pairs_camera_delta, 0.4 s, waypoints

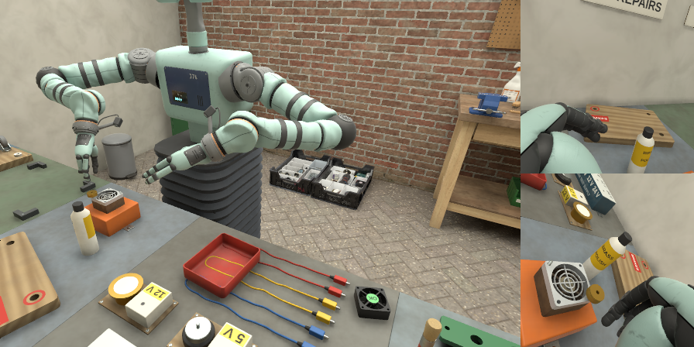R -481 2 896, -3 89 46, 6 46 -89, 23, tips 13 15 104, 13 64 105, 5 36 62. L -222 -11 725, -72 31 62, 50 -38 78, 81, tips 13 10 103, 18 -89 104, 3 -89 105. Base. Camera 544, 3 -89 -45

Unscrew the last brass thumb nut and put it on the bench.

R: position x=+23 y=+24 z=-55 rotation rx=-0.7 ry=+23.0 rz=+12.2 grip=-1 thumb thumb_x=+0 thumb_y=+0 thumb_z=+0 index index_x=+0 index_y=+0 index_z=+0 middle middle_x=+0 middle_y=+0 middle_z=+0 | L: position x=+1 y=+1 z=-1 | base forward=+0 left=+0 turn_left=+0.0
